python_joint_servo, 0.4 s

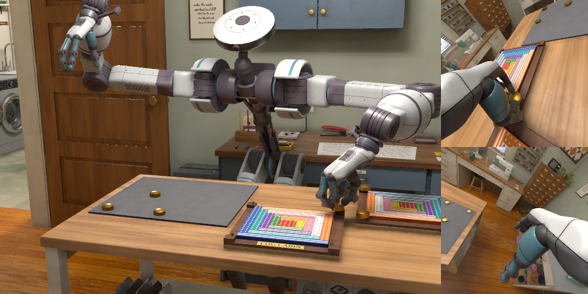R joints 130 70 -51 110 -96 103 -144, 631 -406 1258, 0 0 -100, 100 0 0, 119, tips 21 -14 152, 30 130 154, 6 130 155. L joints 120 82 -87 94 105 -55 -27, 718 544 900, 0 0 -100, -84 55 0, 14, tips 25 -33 134, 26 -80 136, 9 -56 79. Torso joints 332. Base. Camera 2043 883 1383, -86 -45 -23, -46 89 -1
right.servo_j([2.274, 1.219, -0.889, 1.915, -1.675, 1.794, -2.517])
right.gripper.move(0.119)
right.move_thumb(0.021, -0.014, 0.152)
right.move_index(0.030, 0.130, 0.154)
right.move_middle(0.006, 0.130, 0.155)
left.servo_j([2.090, 1.428, -1.524, 1.634, 1.832, -0.956, -0.464])
left.gripper.move(0.014)
left.move_thumb(0.025, -0.033, 0.134)
left.move_index(0.026, -0.080, 0.136)
left.move_middle(0.009, -0.056, 0.079)
torso.move(0.332)
base.move(0.000, 0.000, 0.000)

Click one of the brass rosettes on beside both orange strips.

right.servo_j([2.273, 1.219, -0.889, 1.914, -1.676, 1.794, -2.517])
left.servo_j([2.079, 1.428, -1.526, 1.634, 1.831, -0.942, -0.468])
left.gripper.move(0.000)
left.move_thumb(0.025, -0.040, 0.131)
left.move_index(0.027, -0.073, 0.133)
